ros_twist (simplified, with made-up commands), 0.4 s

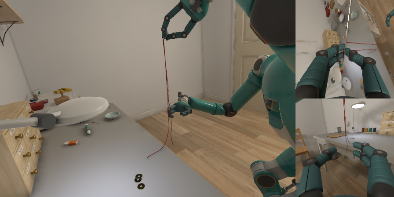R 531 -11 61, 3 100 6, 100 -3 0, 40, tips 0 -29 145, 12 28 146, -12 28 146. L 520 146 422, 79 -10 -60, -61 -21 -77, 0, tips 0 6 144, 12 -4 147, -12 -5 146. Camera 418 726 395, 31 -90 -30, -95 -29 -13

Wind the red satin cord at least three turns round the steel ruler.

right_twist: {linear: {x: 0.000, y: 0.001, z: -0.001}, angular: {x: 0.00, y: 0.00, z: 0.00}}
right_gripper: {position: 0.040}
right_thumb: {thumb_x: 0.000, thumb_y: 0.000, thumb_z: 0.000}
right_index: {index_x: 0.000, index_y: 0.000, index_z: 0.000}
right_middle: {middle_x: 0.000, middle_y: 0.000, middle_z: 0.000}
left_twist: {linear: {x: 0.000, y: 0.000, z: 0.000}, angular: {x: 0.00, y: 0.00, z: 0.00}}
left_gripper: {position: 0.000}
left_thumb: {thumb_x: 0.000, thumb_y: 0.000, thumb_z: 0.000}
left_index: {index_x: 0.000, index_y: 0.000, index_z: 0.000}
left_middle: {middle_x: 0.000, middle_y: 0.000, middle_z: 0.000}
